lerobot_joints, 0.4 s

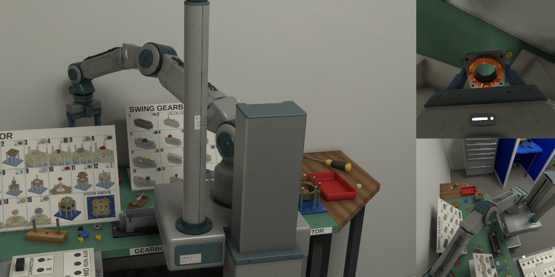R joints -29 63 18 50 -17 70 15, 615 409 175, -1 -1 -100, 49 -87 0, 83. Torso joints 598. Base. Camera -1177 355 846, 91 -19 -36, -20 -98 2
{"j1.pos": -29.2, "j2.pos": 62.9, "j3.pos": 18.1, "j4.pos": 50.2, "j5.pos": -17.3, "j6.pos": 69.7, "j7.pos": 14.6, "grip.pos": 75, "t1.pos": 598.3, "forward.pos": 0.0, "left.pos": 0.0, "turn_left.pos": 0.0}

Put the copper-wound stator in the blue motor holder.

{"j1.pos": -28.5, "j2.pos": 55.8, "j3.pos": 18.3, "j4.pos": 44.9, "j5.pos": -15.4, "j6.pos": 81.7, "j7.pos": 13.5, "grip.pos": 66, "t1.pos": 598.5, "forward.pos": 0.0, "left.pos": 0.0, "turn_left.pos": 0.0}
